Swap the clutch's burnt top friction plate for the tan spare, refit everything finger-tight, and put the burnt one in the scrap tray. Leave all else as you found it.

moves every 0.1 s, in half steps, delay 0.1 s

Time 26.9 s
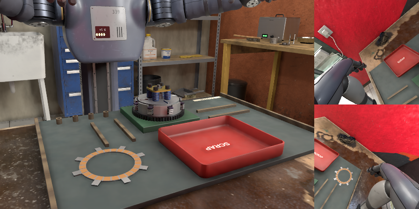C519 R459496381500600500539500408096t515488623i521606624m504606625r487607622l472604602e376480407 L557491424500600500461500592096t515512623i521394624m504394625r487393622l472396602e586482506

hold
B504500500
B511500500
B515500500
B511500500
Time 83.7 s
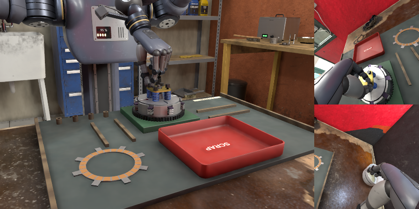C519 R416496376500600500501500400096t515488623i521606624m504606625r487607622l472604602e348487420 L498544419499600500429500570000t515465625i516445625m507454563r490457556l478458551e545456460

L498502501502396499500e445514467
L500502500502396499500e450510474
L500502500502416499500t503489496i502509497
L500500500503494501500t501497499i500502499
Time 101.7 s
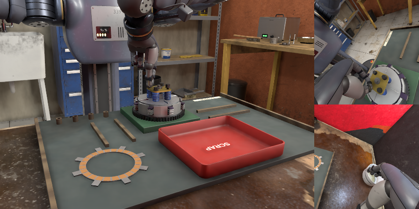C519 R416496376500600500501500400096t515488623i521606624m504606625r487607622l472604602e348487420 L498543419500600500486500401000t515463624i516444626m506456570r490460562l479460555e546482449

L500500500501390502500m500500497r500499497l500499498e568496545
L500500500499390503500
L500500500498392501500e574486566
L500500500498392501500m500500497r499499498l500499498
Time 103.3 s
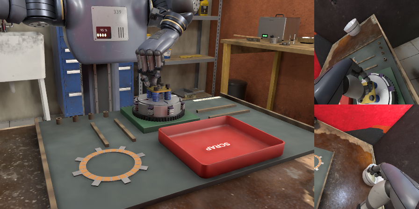C519 R416496376500600500501500400096t515488623i521606624m504606625r487607622l472604602e348487420 L498543419500600500575500566000t515464624i516444625m507455562r490457556l478458550e561448480

L500500500500486500500
L500500500499486498500
L502500499499484498500e463472497
L500500500500484500500e480486499
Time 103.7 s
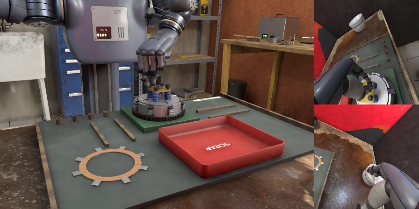C519 R417496376500600500501500400096t515488623i521606624m504606625r487607622l472604602e348487420 L498543419500600500566500575000t515464624i516444625m507455562r490457556l478458550e552440480

L501500502502484499500e487492501
L500500500502484499500e490494502
L498502501500476500500e522516500
L500500500500458500500
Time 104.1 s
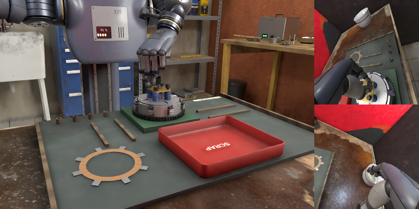C519 R417496376500600500501500400096t515488623i521606624m504606625r487607622l472604602e348487420 L498543419501600501557499582000t515464624i516444626m507455562r490457556l478458550e548438480

L502500499499444503500
L502500499498436501500e518528480
L500500500500420500500
L497500499500402500500e442492454
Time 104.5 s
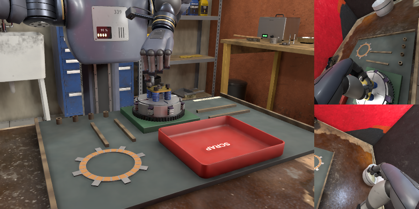C519 R417496376500600500501500400096t515488623i521606624m504606625r487607622l472604602e348487420 L499543419500600500521500598000t516464624i516444626m507455562r490457556l478458550e557445478

L499500498500394500500e443514440
L501500497500392500500e470554426
L502500499500390500500e470564426
L502500499502390499500
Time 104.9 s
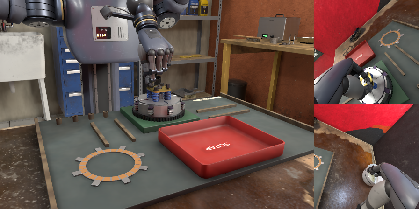C519 R416496376500600500501500400096t515488623i521606624m504606625r487607622l472604602e348487420 L498543419500600500447500585000t515464624i516445625m507455562r490457556l478458550e548450466

L500500500502390499500
L500500500500390500500i502511496
L500500500501390502500e454522468
L500500500501394502500t503487496i502510496
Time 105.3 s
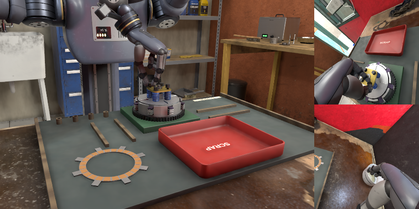C519 R416496376500600500501500400096t515488623i521606624m504606625r487607622l472604602e348487420 L499543419500600499402500518000t515465624i516445625m507455562r490457556l478458550e537458454

L499498498502464499500t501495499i500504499
L499498498503552501500t500501500i499500500
L502496499501598502500t500503500i500499500e531472527
L502496499501608502500t500504500i500498499
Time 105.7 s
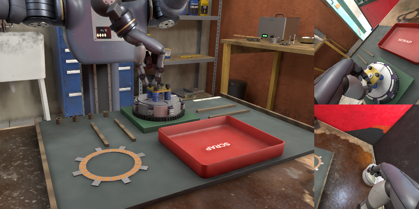C519 R416496376500600500501500400096t515488623i521606624m504606625r487607622l472604602e348487420 L498543419500600500400500495001t515465624i516443626m507455562r490457556l478458550e534459453

L500496500500608500500t500503500e558478540
L498496501500608500500i500498500
L500496500500608500500t500499500i499497500m500500502r500501502l500501501e581498555
L500498500500608500500t500499500m500500504r500502504l500501503
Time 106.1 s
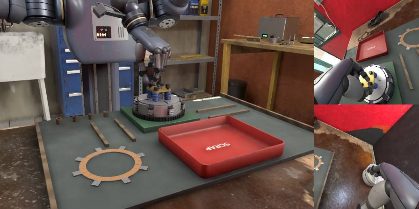C519 R416496376500600500501500400096t515488623i521606624m504606625r487607622l472604602e348487420 L498542418500600501429500570006t515469624i516441625m507455562r490457556l478458550e546455461

L500500500501608502500m500503506r500503505l501502506e591518566
L500500500501608502500i500499500m500501505r500501506l501501504
L500498500498594501500m500503505r500501504e562518556
L502500499499576503500m500501504r500500504l501502503e531496542
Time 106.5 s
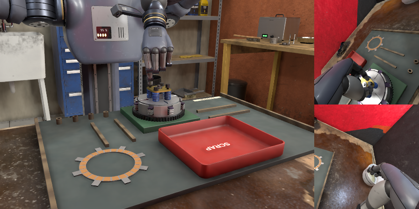C519 R417496376500600500501500400096t515488623i521606624m504606625r487607622l472604602e348487420 L498542419500600501493499600005t515468624i515439625m507456567r490460560l478460555e565458475

L502500499501568502500m500501504r500500502
L500500500500562500500r500500502l500501503
L501500497500558500500r500500502e522530507
L501500497500556500500m499499501e539568500
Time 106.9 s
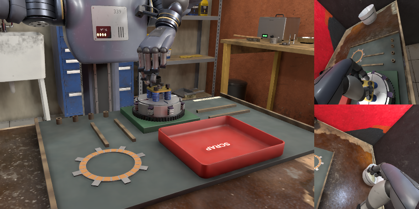C519 R416496376500600500501500400096t515488623i521606624m504606625r487607622l472604602e348486420 L498542419500600501550499587005t515468624i516439625m507458572r490460565l479462558e570458481

L502500499500556500500e542586497
L502500499500560500500m500499501
L500500500500568500500m500499501
L498500501500574500500
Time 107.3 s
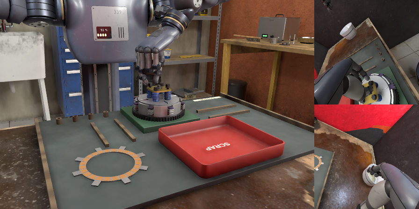C519 R417496376500600500501500400096t515488623i521606624m504606625r487607622l472604602e348487420 L498542419501600501585499553005t515468624i516439625m506457573r490460566l479461559e577474480

L499502503500586500500e486556458
L501502502500600500500
L500500500500606500500e453538432
L500500500500608500500e438520427
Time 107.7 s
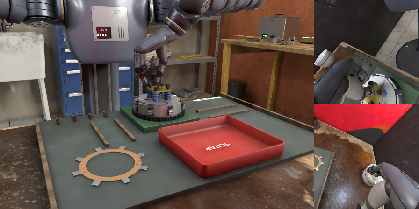C519 R417496376500600500501500400096t515488623i521606624m504606625r487607622l472604602e348487420 L498542419501600500600499491005t515468624i516439625m506456574r490460566l479461559e574487471

L500502500500610500500
L500504500499610498500e426506436
L500504500499610498500
L500504500499610496500e426490451
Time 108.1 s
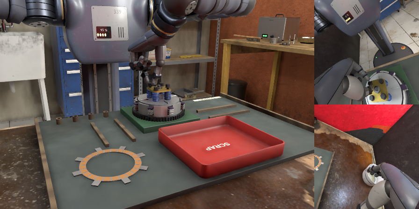C519 R417496376500600500501500400096t515488623i521606624m504606625r487607622l472604602e348487420 L498542419499600500561501421005t515468624i516439625m506456574r490460566l479461559e560491456

L500504500499610496500t500495500i500504500e428460463
L501502497499610496500e432440474
L502502499499580498500i500504500e455450487
L500502500499536498500t500501500i500503500
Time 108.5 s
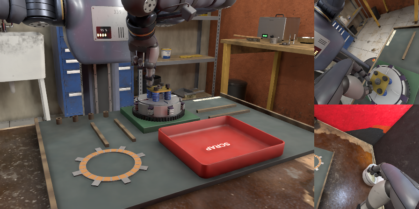C519 R417496376500600500501500400096t515488623i521606624m504606625r487607622l472604602e348487420 L498543419500600500482500402002t515465624i516441625m506456574r490460566l479461559e545484448

Lt501495498i501505498r500500499
L502500499500500500500t501490496i502510496m500500497r500500497l501499498
L502500499t502485495i503513495
Lt502487496m500500497r500500497l501499497
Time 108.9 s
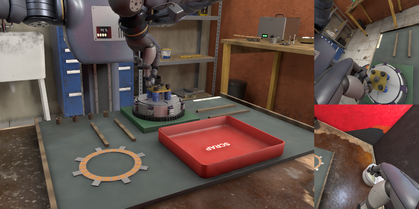C519 R417496376500600500501500400096t515488623i521606624m504606625r487607622l472604602e348487420 L498543419500600500466500406000t515464624i516443625m506456574r490460566l479461559e542481447

Lm500500497r500500497e506516500
Li501512495m500500497r500500497l500500498e510534498
L502500499500480500500m500500497r500500497l500500498
L502500499500436500500m500500497r500500497l500500498
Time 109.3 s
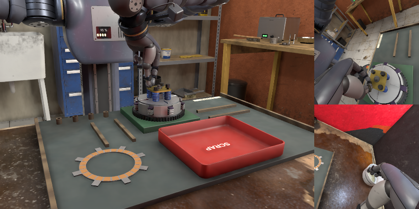C519 R416496376500600500501500400096t515488623i521606624m504606625r487607622l472604602e348487420 L498543419500600500467500406000t515463624i517443625m506456569r490460562l479460556e543485447

L500500500498402501500
L501500502498392501500m500500497r500499497l500499498
L500500500500390500500e568500543
L500500500501388502500t503488496m500500497l500499498
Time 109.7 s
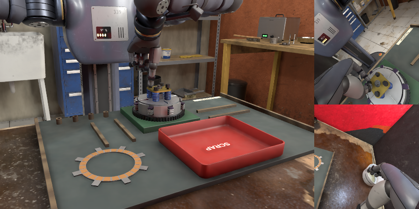C519 R417496376500600500501500400096t515488623i521606624m504606625r487607622l472604602e348487420 L498543419500600499528499404000t514463624i516443625m506456566r490460559l479460553e553489452

L500500500501388502500e578494564
L500500500499390503500m500499498r499499499l500499499
L500500500498390501500e566480573
L500500500500390500500e553460572
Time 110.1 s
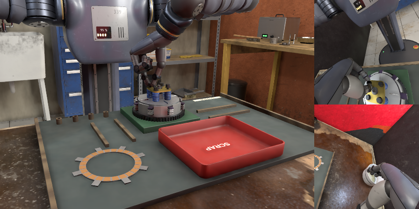C519 R417496376500600500501500400096t515488623i521606624m504606625r487607622l472604602e348487420 L498543419501600500590499456000t515463624i516443625m506456564r490459557l478459552e568487464

L500500500499396503500t503488496r500499499
L500500500499410503500
L499500498498420501500e501428536
L499500498498430501500
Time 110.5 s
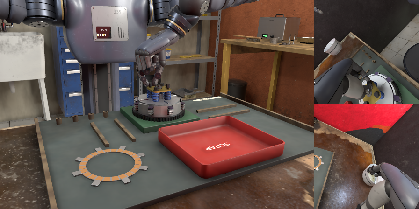C519 R416496376500600500501500400096t515488623i521606624m504606625r487607622l472604602e348487420 L498543419501600500597499524000t515463624i516443625m506455563r490458556l478458551e577478477

L498500501498440501500e469414514
L500500500501448502500
L500500500503450501500
L500500500502448499500e479470495
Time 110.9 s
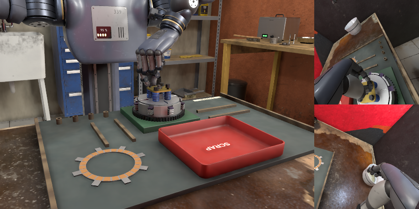C519 R417496376500600500501500400096t515488623i521606624m504606625r487607622l472604602e348487420 L498543419501600500574500567000t516463624i516443624m506455563r490458556l478458551e571460481

L498500501500440500500e509522490
L500500500498432501500e518552480
L501500497498426501500e506554466
L501500497500412500500
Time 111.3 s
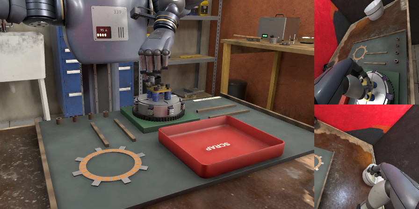C519 R417496376500600500501500400096t515488623i521606624m504606625r487607622l472604602e348487420 L498543419500600501534499594000t515463624i516443625m506455563r490458556l478458551e570461479

L499500498500396500500
L499500498500390500500e418486426
L501500497500390500500t502487495i501511496r500499500
L501500497501390497500e411496435
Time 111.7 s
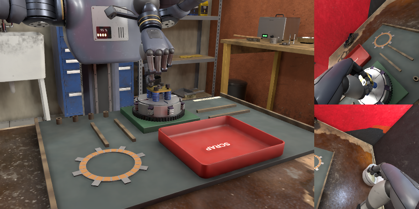C519 R417496376500600500501500400096t515488623i521606624m504606625r487607622l472604602e348487420 L498543419499600500462499592000t515464624i516444624m506455563r490458556l478458551e560463466

L502500499502388499500
L500500500502388499500i501509497e424500458
L502500499502390499500
L500500500502390499500e449508472
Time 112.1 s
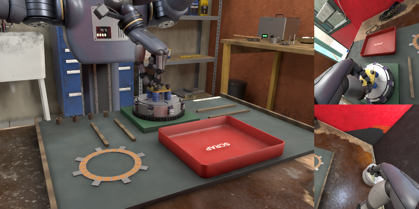C519 R416496376500600500501500400096t515488623i521606624m504606625r487607622l472604602e348487420 L498543419499600500406499534000t514464624i516444624m506455563r490457556l478458551e543463454

L500500500502404499500t503489497i501507498e446482488
L502498499502482499500t501497499i500503499e469464508
L502496499500564500500t500501500i500499500
L503496501501600502500t500503500i500498500e535470530
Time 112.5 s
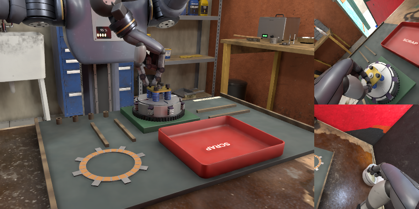C519 R416496376500600500501500400096t515488623i521606624m504606625r487607622l472604602e348487420 L498543419500600499403500476000t514464624i516443625m506455563r490457556l478458551e533460452

L502496499503608501500
L500496500502610499500
L498496501500610500500e574490549
L500496500500608500500
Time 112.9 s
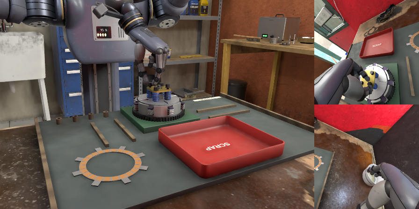C519 R417496376500600500501500400096t515488623i521606624m504606625r487607622l472604602e348487420 L499542418500600500412500548004t514468624i516441625m506455563r490457556l478458551e543455459

L501496502500608500500m500501503r500501502l500501502e590510562
L501498502501610502500t501501500i500498500m500502504r500503504l501502503
L500500500501606502500m500501507r500502507l501502506e583524567
L500500500501590502500m500500504l500500504e554514552
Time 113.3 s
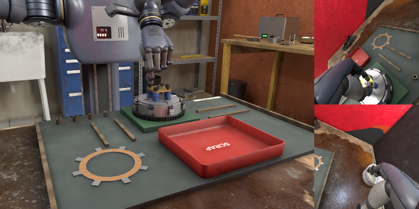C519 R417496376500600500501500400096t515488623i521606624m504606625r487607622l472604602e348487420 L498542419501600501487499599004t514467624i516441625m506456565r490458558l478459553e562457472

L500500500501574502500i499499500m500500503r500500504l500500503e526494539
L499500498501568502500m500500502r500500502l500500502
L501498497498562501500m500500502r500500502
L501498497498556501500t500500501m500500502r500500502e528536506
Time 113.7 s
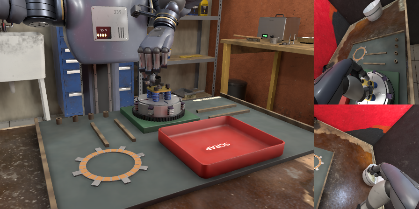C519 R416496376500600500501500400096t515488623i521606624m504606625r487607622l472604602e348487420 L498542419501600501547499588005t515468624i516439625m507457570r490459564l478460557e569458481

L502500499500554500500m500500502l500500501e542574499
L502502499500556500500m500500502
L503502501500562500500m500500502
L501500502500570500500m500500502l501501501
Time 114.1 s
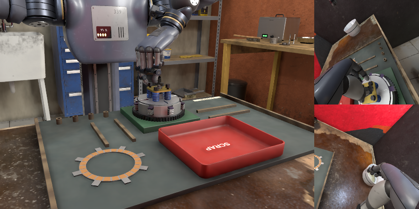C519 R417496376500600500501500400096t515488623i521606624m504606625r487607622l472604602e348487420 L498542418500600500579499561005t515468625i515439625m507457572r490459566l478460559e576470481

L498500501500576500500
L498500501500588500500
L500500500500602500500e464546439
L500502500500608500500
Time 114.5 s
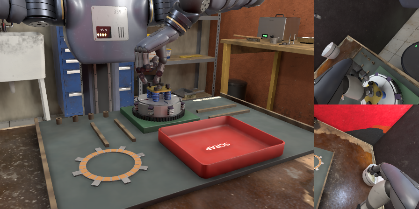C519 R417496376500600500501500400096t515488623i521606624m504606625r487607622l472604602e348487420 L498542419501600500600499507005t515468625i515439625m507457574r490459566l479461560e576485474

L498502501500610500500e436522426
L500504500499610498500
L502504499499610498500e425502437
L500506500499610498500
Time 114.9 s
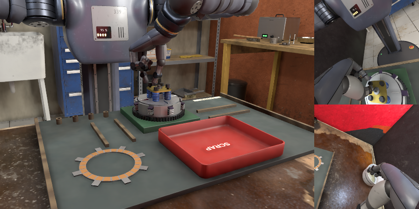C519 R417496376500600500501500400096t515488623i521606624m504606625r487607622l472604602e348486420 L498542419499600500573500432005t515468625i515439625m507457574r490459566l479461560e564491459

L500504500499610496500t500496500i500501501e427482455
L502504499499610496500t500494500i500504501e429454465
L502502499499606496500e435440475
L500502500499572498500t500499500i501507500e457454488
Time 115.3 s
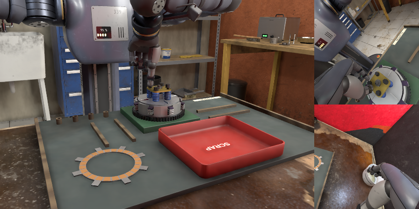C519 R417496376500600500501500400096t515488623i521606624m504606625r487607622l472604602e348487420 L498543419499600500498500400002t515465625i515439626m507457574r490459566l479461560e548487449

L503500501499528498500t500497499i501504499
Lt501491497i502509497m500500499r500500499l500500499
L502502499500500500500t501485495i502513495m500500497r500500497l500500497
Lt502482494i502515494l501500497
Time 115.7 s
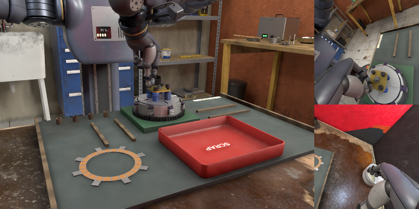C519 R417496376500600500501500400096t515488623i521606624m504606625r487607622l472604602e348487420 L498543419500600500467500406000t515465625i516443626m507457574r490459566l479461560e543481448

L500500500500496500500m500500497r500500497
L500500500500462500500t503484494m500500497r500500497l501499497
L500500500498420501500m500500497e535508514
L500500500498398501500m500500497r500500497e553502527
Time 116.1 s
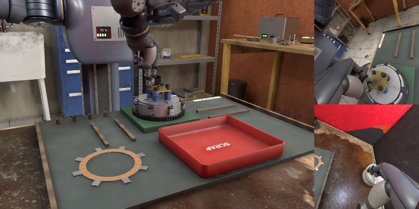C519 R416496376500600500501500400096t515488623i521606624m504606625r487607622l472604602e348487420 L498543419500600500478500402000t514463625i516444626m507457570r490460562l479461556e544482448

L500500500500392500500t502485495m500500497r500500497l500500498
L500500500500392500500e568498545
L500500500499392503500m500500497r500499497l500500498e573488556
L500500500498392501500
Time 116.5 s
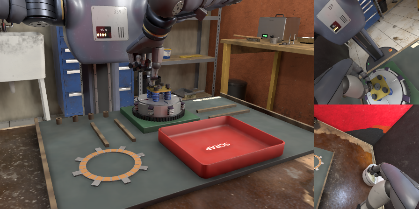C519 R417496376500600500501500400096t515488623i521606624m504606625r487607622l472604602e348487420 L498543419501600500546500411000t515463624i516443626m507457567r490460559l479460554e557482455

L500502500500392500500e567480569
L499500498501392502500t503484495m500499498r499499499l500499499e554466569
L499500498498394501500
L501502497498398501500e518432559
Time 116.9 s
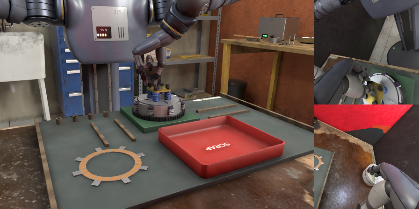C519 R417496376500600500501500400096t515488623i521606624m504606625r487607622l472604602e348487420 L498543419501600501599499483000t514463625i516444626m507456564r490459557l479460552e570477469

L499502498498402501500m500499499r500499499l500499499
L499500498498422501500
L499500498499456503500
L499502498501478502500
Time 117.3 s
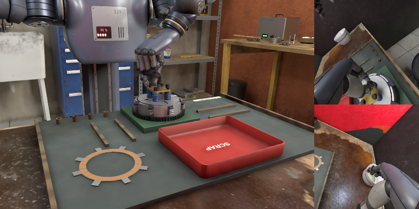C519 R417496376500600500501500400096t515488623i521606624m504606625r487607622l472604602e348487420 L498543419501600500589499546000t515463625i516444626m507455563r490458556l478459551e569459480

L499502498500484500500e470460499
L499500498499484498500
L499502498499484498500
L500502500500486500500
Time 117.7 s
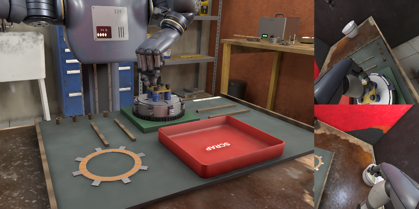C519 R417496376500600500501500400096t515488623i521606624m504606625r487607622l472604602e348486420 L498543419500600500577500564000t515463625i516444626m507455563r490458556l478458551e563450480

L500500500500486500500
L500500500502484499500
L500500500502484499500
L501502497500484500500e465476498
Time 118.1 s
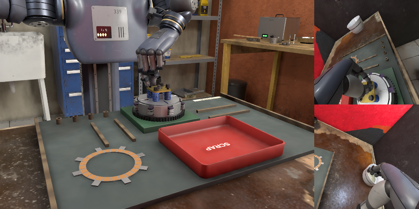C519 R417496376500600500501500400096t515488623i521606624m504606625r487607622l472604602e348486420 L498543419500600500570500571000t515463625i516444626m507455563r490458556l478458551e555442480

L502502499500484500500e472482500
L501502502500486500500e483488500
L500502500500486500500e496496500
L498502501502474499500e543530501
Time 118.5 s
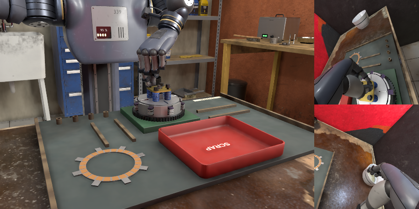C519 R416496376500600500501500400096t515488623i521606624m504606625r487607622l472604602e348487420 L498543419500600500561500579000t515463625i516444626m507455563r490458556l478458551e549438480

L500500500500458500500
L504500499498448501500
L501498497498446501500
L499498498500434500500e484506474
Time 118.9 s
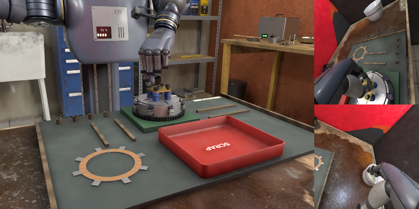C519 R417496376500600500501500400096t515488623i521606624m504606625r487607622l472604602e348487420 L498543419500600501541499591000t515463625i516444626m507455563r490458556l478458551e559446480

L499498498500412500500
L500496500500422500500e445488463
L500498500500462500500t502484494i502513495r500499500
L500498500500490500500
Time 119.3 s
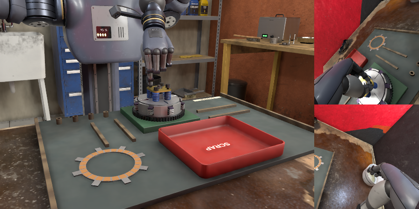C519 R416496376500600500501500400096t515488623i521606624m504606625r487607622l472604602e348487420 L498543419500600500482500598000t516463625i516444626m507455563r490457556l478458551e552446473

hold
hold
L499502498
L500504500t502488496i502511496
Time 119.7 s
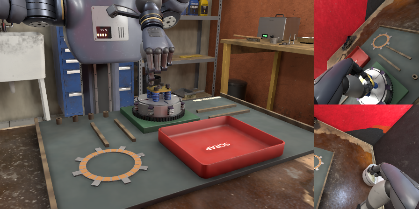C519 R417496376500600500501500400096t515488623i521606624m504606625r487607622l472604602e348487420 L498542419500600500477500597000t516462624i516443626m507455563r490457556l478458551e551445473

L500504500t501496499i501504499
Lt500500499i500499500
Lt500501500i500497500
Lt500502500i499496500
